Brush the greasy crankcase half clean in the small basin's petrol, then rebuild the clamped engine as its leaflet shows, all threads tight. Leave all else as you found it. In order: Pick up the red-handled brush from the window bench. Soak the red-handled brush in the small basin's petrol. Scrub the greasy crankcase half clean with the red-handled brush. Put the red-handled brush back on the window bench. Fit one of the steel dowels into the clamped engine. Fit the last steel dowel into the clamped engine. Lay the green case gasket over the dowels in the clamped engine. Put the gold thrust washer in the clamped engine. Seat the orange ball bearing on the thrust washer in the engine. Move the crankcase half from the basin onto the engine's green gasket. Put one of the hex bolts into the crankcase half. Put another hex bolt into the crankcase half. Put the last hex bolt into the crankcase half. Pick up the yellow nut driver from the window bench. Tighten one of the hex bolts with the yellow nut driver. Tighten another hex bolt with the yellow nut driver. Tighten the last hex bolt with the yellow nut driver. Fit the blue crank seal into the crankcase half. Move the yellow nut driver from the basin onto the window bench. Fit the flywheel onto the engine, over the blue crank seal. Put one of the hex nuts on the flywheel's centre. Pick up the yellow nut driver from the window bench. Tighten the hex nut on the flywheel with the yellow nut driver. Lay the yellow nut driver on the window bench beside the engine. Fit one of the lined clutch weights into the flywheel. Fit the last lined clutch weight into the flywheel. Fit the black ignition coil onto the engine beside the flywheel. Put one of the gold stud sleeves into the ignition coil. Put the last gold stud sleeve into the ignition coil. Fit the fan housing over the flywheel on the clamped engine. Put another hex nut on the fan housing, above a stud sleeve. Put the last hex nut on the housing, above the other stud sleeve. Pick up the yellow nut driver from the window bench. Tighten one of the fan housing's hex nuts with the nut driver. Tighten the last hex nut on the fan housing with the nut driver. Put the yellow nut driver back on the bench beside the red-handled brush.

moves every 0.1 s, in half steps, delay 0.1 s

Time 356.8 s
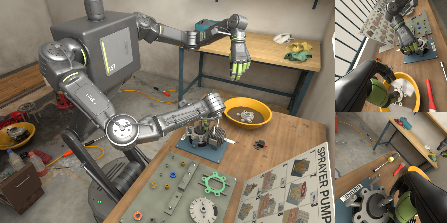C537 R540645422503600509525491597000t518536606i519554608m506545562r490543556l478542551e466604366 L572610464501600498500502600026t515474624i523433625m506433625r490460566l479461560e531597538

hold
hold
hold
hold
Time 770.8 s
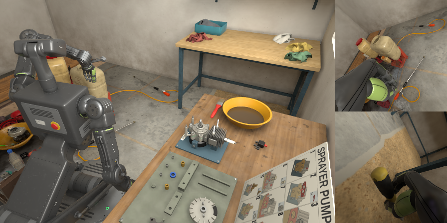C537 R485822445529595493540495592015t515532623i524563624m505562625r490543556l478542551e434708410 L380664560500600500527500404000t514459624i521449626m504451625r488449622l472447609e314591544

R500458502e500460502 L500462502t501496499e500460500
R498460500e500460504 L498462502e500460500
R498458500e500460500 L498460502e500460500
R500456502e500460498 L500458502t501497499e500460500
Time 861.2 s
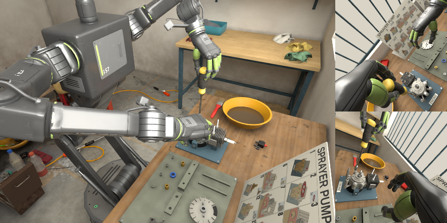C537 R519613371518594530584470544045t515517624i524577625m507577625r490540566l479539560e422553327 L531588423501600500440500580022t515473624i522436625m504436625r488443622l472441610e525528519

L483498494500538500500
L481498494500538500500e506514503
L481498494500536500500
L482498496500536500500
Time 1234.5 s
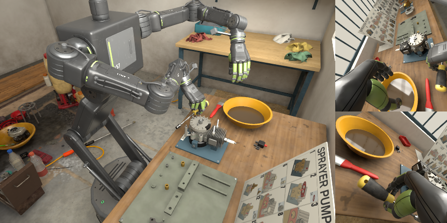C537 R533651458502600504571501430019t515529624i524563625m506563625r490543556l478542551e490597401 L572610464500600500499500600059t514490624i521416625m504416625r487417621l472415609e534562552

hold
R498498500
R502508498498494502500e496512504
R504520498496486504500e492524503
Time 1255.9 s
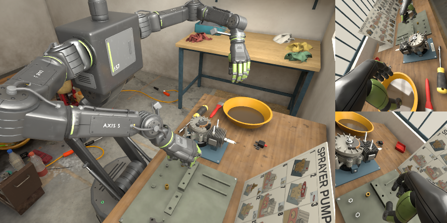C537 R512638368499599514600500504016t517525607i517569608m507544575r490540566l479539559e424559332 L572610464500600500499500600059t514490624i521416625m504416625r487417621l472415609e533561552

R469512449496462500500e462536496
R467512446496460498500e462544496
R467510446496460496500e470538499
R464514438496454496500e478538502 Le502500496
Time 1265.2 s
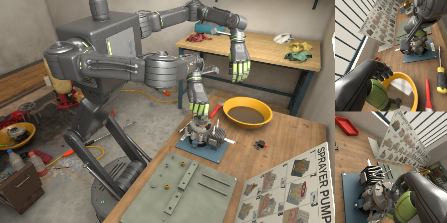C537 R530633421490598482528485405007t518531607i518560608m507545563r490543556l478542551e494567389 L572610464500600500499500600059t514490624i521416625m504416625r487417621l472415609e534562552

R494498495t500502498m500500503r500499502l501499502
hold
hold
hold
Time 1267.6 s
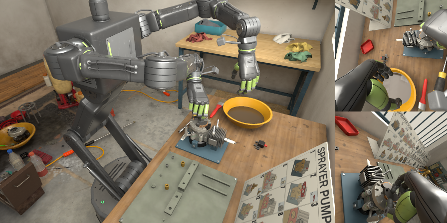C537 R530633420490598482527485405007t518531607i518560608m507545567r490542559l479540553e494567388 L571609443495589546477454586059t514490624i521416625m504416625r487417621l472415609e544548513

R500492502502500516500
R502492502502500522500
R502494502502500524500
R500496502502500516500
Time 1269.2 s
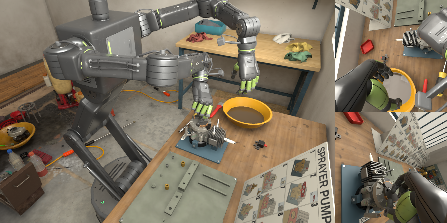C537 R530633421472595484530493405007t518531607i518560608m507545567r490542559l479540553e495567392 L571609443495589546477454586059t514490624i521416625m504416625r487417621l472415609e544548513

hold
R496500500
hold
hold
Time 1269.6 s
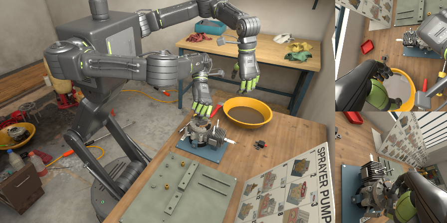C537 R530633421472595484530493405007t518531607i518560608m507545567r490542559l479540553e495567392 L571609443495589546477454586059t514490624i521416625m504416625r487417621l472415609e544547513

hold
R498498500
hold
hold
R498500500
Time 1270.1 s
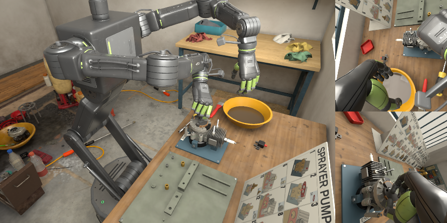C537 R530633421472595484530493405007t518531607i518560608m507545567r490542559l479540553e495567392 L571609443495589546477454586059t514490624i521416625m504416625r487417621l472415609e544547513

hold
hold
Rt500501499i500497499
Ri500499500
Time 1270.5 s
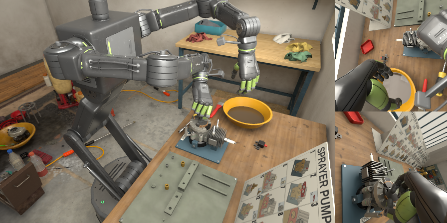C537 R530633421472595484530492405007t518531607i518561608m507545567r490542559l479540553e495568392 L570609443495589546477454586059t514490624i521416625m504416625r487417621l472415609e544547513

Rt500499500i500501500
Rt500496501i500503500
R496498498t500494501i500505500
Rt500497500
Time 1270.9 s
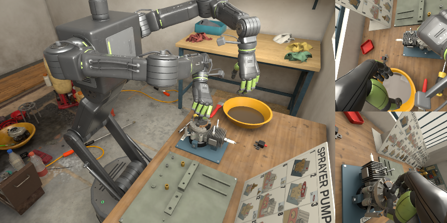C537 R530633421472595484530493405008t518530607i518561608m507545567r490542559l479540553e495568392 L571609443495589546477454586059t514490624i521416625m504416625r487417621l472415609e544548513

Ri500504500
hold
Ri499502500
hold
Ri499501501
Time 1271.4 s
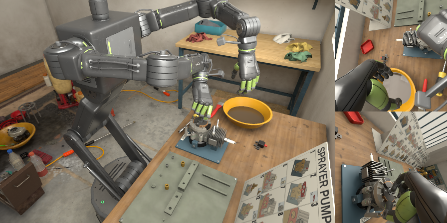C537 R530633421472595484530492405014t518526607i518566608m507545567r490542559l479540553e495568392 L571609443495589546477454586059t514490624i521416625m504416625r487417621l472415609e544547513

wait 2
R496480500
R496464498
R496472498m500499503r500500502l500500502
R496488500i500500499m500499505r500499505
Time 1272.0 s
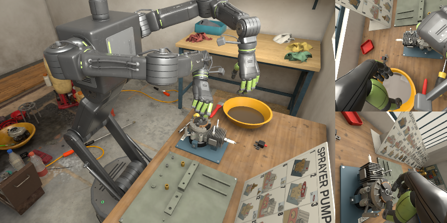C537 R530629420472595484530493405014t518526607i517567609m507545567r490542559l479540553e494565391 L571609443495589546477454586059t514490624i521416625m504416625r487417621l472415609e544547513

R498496500t499501499m500499505
Rm500500504r500498503l500500502
Rr500500502
Ri500499500r500500502l500500502
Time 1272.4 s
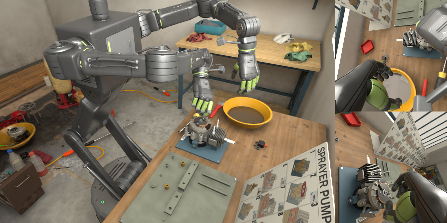C537 R530628420472595484530493405013t517527606i517567608m507543573r490540564l478540556e494564391 L571609443495589546477454586059t514490624i521416625m504416625r487417621l472415609e544547513

R496490500l500500502
R496474498m499500501
R496464498
R498464498l500499501
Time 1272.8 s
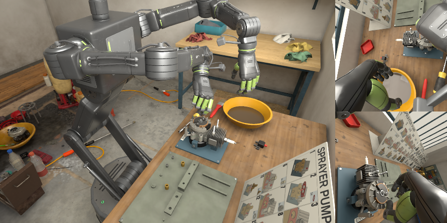C537 R530625420472595484530492405012t517528606i517566608m506543574r490540566l478540558e494562391 L571609443495589546477454586059t514490624i521416625m504416625r487417621l472415609e544548513

R498474500l501499501
hold
R496496500
hold
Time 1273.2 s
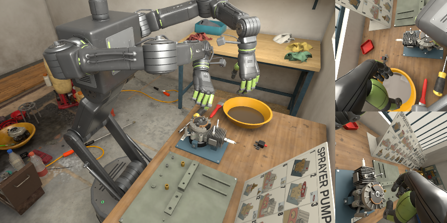C537 R530621420472595484530493405012t517528606i517566608m506543574r490540566l479539559e494557391 L571609443495589546477454586059t514490624i521416625m504416625r487417621l472415609e544547513

hold
B503499499
B512498498
B523496496
R505502492500502502500 B534495494
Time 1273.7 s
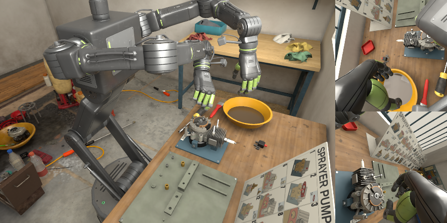C537 R531620419472595484530492405012t517528606i517566608m506543574r490540566l479539559e495557390 L572608441496589545477455586059t514490624i521416625m504416625r487417621l472415609e546548511

B540494493
R504502496500500500500 B543493492
B540493493
B533494494
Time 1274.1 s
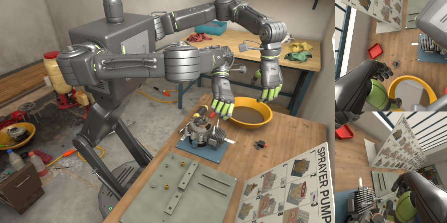C537 R547621404471594484527492404012t517528606i517566608m506543574r490540566l479539559e507557379 L588609426496589546479454587059t514490624i521416625m504416625r487417621l472415609e561548498

B523496496
R489492505 B512498498
hold
hold
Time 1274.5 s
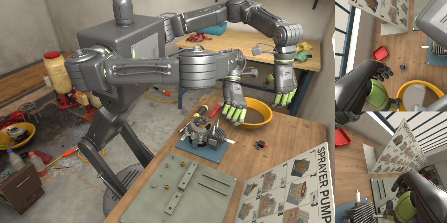C537 R552621398471594485526492404012t517528606i517566608m506543574r490540566l479539559e515557371 L594609419497589546480454587059t514490624i521416625m504416625r487417621l472415609e570547491

hold
hold
hold
hold
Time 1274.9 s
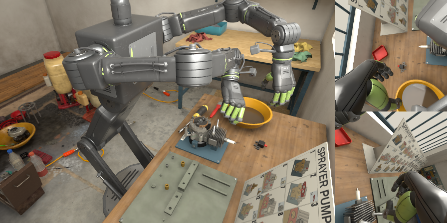C537 R552621399471594484526492404012t517528606i517566608m506543574r490540566l479539559e515557372 L593608420497589546480455587059t514490624i521416625m504416625r487417621l472415609e570547491

hold
hold
hold
hold
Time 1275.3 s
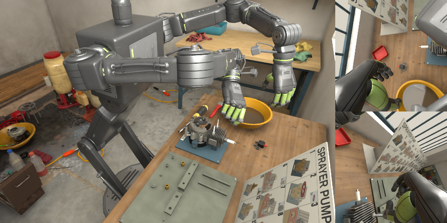C537 R552621399471594484526492404012t517528606i517566608m506543574r490540566l479539559e515557371 L593609420497589546480454587059t514490624i521416625m504416625r487417621l472415609e570547491

Lt501501500i500498500m500502499
Lt500507501i498492501m500516493r500509498l501503501
Lt500515500i496484500m501532477r501527487l503523498
Lt500518499i495482499m502533461r502540464l507543480
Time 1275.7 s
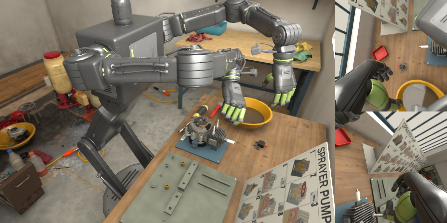C537 R552621399471594484526492404012t517528606i517566608m506543574r490540566l479539559e515557371 L594609420497589546480454587061t515495625i520410626m504428620r487423620l473418610e570547491

Lt500514498i496488498m502521461r503531453l505540458
Lm501508479l505518458
Lm500502493r501502485l501502474
Lm500500495l500499493
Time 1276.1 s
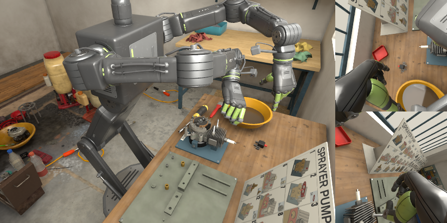C537 R552621399471594484526492404012t517528606i517566608m506543574r490540566l479539559e515557371 L593609420497589546480455587070t515511623i515395624m506456579r490461573l479462570e570547491

Lt500498500i500504501r500499496l500499496
L507506487496506500500t500489501i500516501
L523518470492516499500t500485501i500516501l500500498
L535530457486522499500t500486500i500512500
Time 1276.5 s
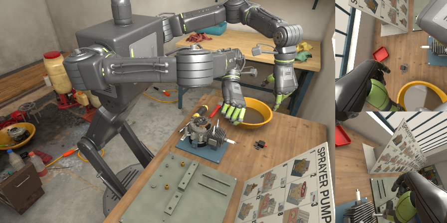C537 R552621399471595484526492404012t517528606i517566608m506543574r490540566l479539559e515557371 L595610418499590544483456588058t515504624i515407625m506456574r490460567l479461560e570548490

L539538450484526500500t500488500i500513500
L537542454482530500500t500487500i500513500
L532544461482530500500t500486500i500511500
L521544474482530502500t501493500i501504500r500500499l500500499
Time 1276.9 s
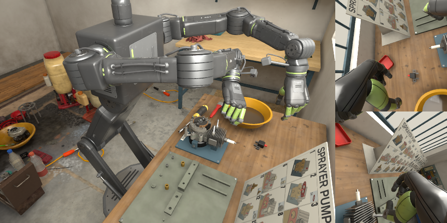C537 R552621399471595484526492404012t517528606i517566608m506543574r490540566l479539559e515557371 L604619407506594533503467594032t515487624i515423625m506456574r490460566l479461560e571558482

L510546483481530504500t500502500i500501500l500500499
L499548494481530504500t500498500i500502500l500500501e503542494
L488550501483530504500t500494499i500507499l501500500
L477548510483528506500t500499500i499501500l500500501
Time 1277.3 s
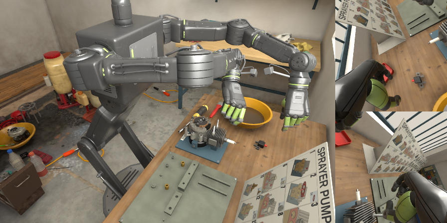C537 R552621399471595484526492404012t517528606i517566608m506543574r490540566l479539559e515557371 L607630404508598518526480595026t515482624i515426625m506456574r490460566l479461560e572568480

L468548515485528509500t500495499i500505499l500500499
L460550520485530509500t500500501i500498500l499500500
L453550525485530511500r500500501l501500500
L460548522489524509500l501500500
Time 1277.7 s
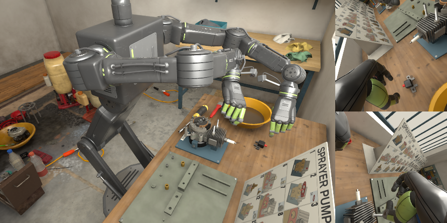C537 R552621399471595484526492404012t517528606i517566608m506543574r490540566l479539559e515557371 L599642407505600505547494588021t515479624i515429625m506457574r490460566l478461559e571578485

L470546515493516505500
L481530508496508504500
L492510503
hold
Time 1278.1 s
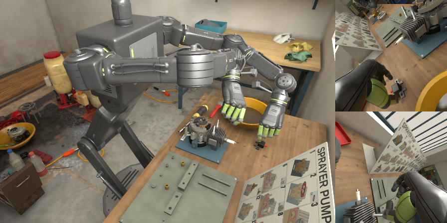C537 R552621399471595484526492404012t517528606i517566608m506543574r490540566l479539559e515557371 L594651410501600499557500582023t515480625i515427625m506456574r490460566l479461559e570585489

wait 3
L498496500
hold
hold
L503510488500502500500
L510524479
L506532483e494514459
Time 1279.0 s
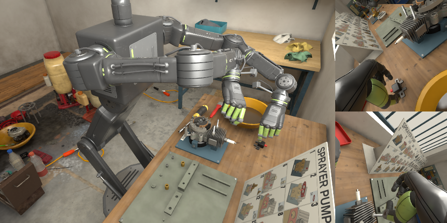C537 R552621399471594484526492404012t517528606i517566608m506543574r490540566l479539559e515557371 L595651409500600499557501582023t515480625i515427625m506456574r490460566l479461559e570586487

L501530494
L498514500
L496502502
hold
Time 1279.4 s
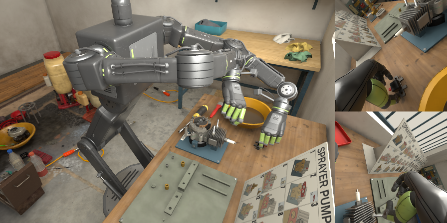C537 R552621399471595484526492404012t517528606i517566608m506543574r490540566l479539559e515557371 L596658407500600499557501582023t515480625i515427625m506456574r490460566l479461559e569589482

hold
Lt500493500i499503501
hold
Lt500493499i500505500
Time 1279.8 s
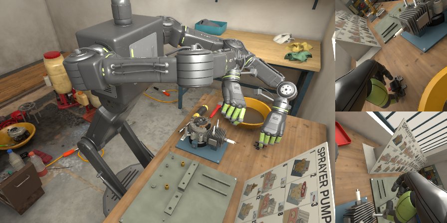C537 R552621399471594484526492404012t517528606i517566608m506543574r490540566l479539559e515557371 L596658407500600499557500582019t515476625i515428626m506457574r490460566l479461559e569589482

Lt500494500i500507500
Lt500495500i500507500
Lt500496500i500506500
Lt500496499i500506499
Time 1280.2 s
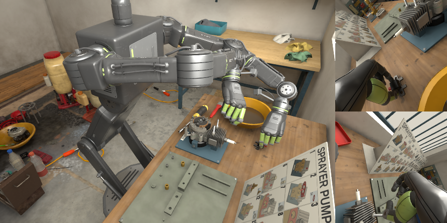C537 R552621399471594484526492404012t517528606i517566608m506543574r490540566l479539559e515557371 L596658407500600499557501582010t515470625i515434626m506457574r490460566l479461559e569589482

Lt501488496i502513496m500500498r500500498l500500498
Lt502481493i504520493m500500497r500500497
Lt502478492i504522492m500500497l500500497
Lt502478492i503522492m500500497r500500497
Lm500500497r500500497l501499497
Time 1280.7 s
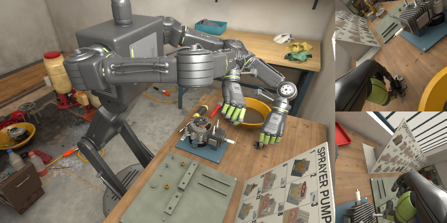C537 R552621399471594484526492404012t517528606i517566608m506543574r490540566l479539559e515557371 L596658407500600499557500582008t515469624i516436626m506456571r491460563l479461557e569589482

Lm500500497r500500497
Lm500500497r500500497l500499498
hold
Lm500500497r499499497l500500498
L498490500
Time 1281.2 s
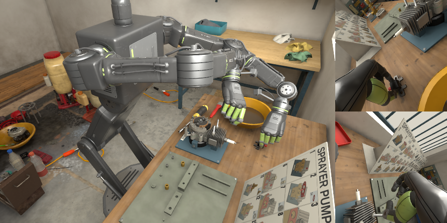C537 R552621399471594484526492404012t517528606i517566608m506543574r490540566l479539559e515557371 L596658407500600499557500582008t515469624i515436626m506456567r491460559l479460554e569589482

L498480500m500500497l500499498
L496472500
L496470500m500499499r500499499
L496478500
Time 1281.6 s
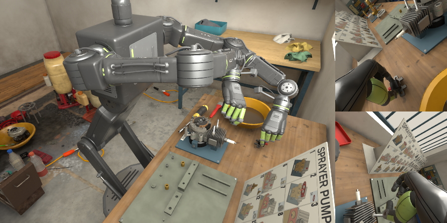C537 R552621399471594484526492404012t517528606i517566608m506543574r490540566l479539559e515557371 L596655407500600499557500582008t515469624i515436626m506456564r490459557l479459552e569587483

hold
Lr500498499
hold
L498492500
L498466500
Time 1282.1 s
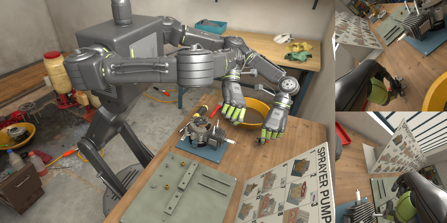C537 R552621399471594484526492404012t517528606i517566608m506543574r490540566l479539559e515557371 L596652407500600499557500582008t515469624i515436626m506455563r490457556l478459551e570586484

L496438500
L496428500
L496438502e508464503
L498462500e504478496
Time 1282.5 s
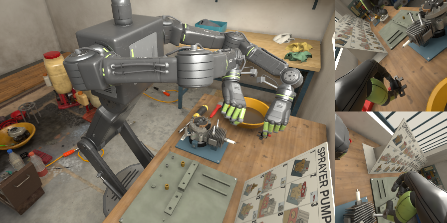C537 R552621399471594484526492404012t517528606i517566608m506543574r490540566l479539559e515557371 L596642407500600499557500582008t515469624i515436626m506455563r490457556l478459551e571581486

hold
L496498500
hold
hold
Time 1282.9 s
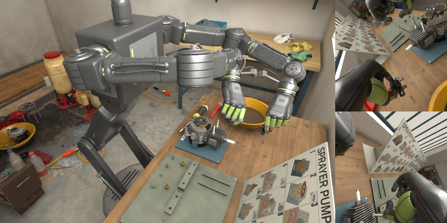C537 R552621399471594484526492404012t517528606i517566608m506543574r490540566l479539559e515557371 L596637407500600499557500582008t515469624i515436626m506455563r490457556l478459551e571578486

B499500500
B491501500
B477503499
B462505498
